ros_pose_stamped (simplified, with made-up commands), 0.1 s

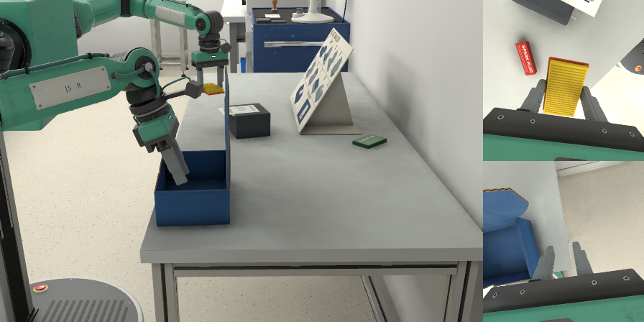R 479 -400 943, 35 0 -94, 0 -100 0, 30. L 485 434 894, -1 1 -100, -88 -47 0, 57. Base. Camera 601 -1358 1349, -1 93 -37, 100 1 -1
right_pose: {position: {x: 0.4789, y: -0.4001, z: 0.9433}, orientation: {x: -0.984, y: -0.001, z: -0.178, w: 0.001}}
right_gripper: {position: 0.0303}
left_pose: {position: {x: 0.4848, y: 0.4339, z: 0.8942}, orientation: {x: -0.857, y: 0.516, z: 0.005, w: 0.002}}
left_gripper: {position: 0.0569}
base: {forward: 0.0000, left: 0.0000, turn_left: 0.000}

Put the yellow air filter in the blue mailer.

right_pose: {position: {x: 0.4791, y: -0.4004, z: 0.9433}, orientation: {x: -0.984, y: -0.001, z: -0.178, w: 0.001}}
left_pose: {position: {x: 0.4744, y: 0.3683, z: 0.8944}, orientation: {x: -0.872, y: 0.489, z: 0.005, w: 0.002}}
left_gripper: {position: 0.0473}
base: {forward: 0.0000, left: 0.0001, turn_left: 0.000}
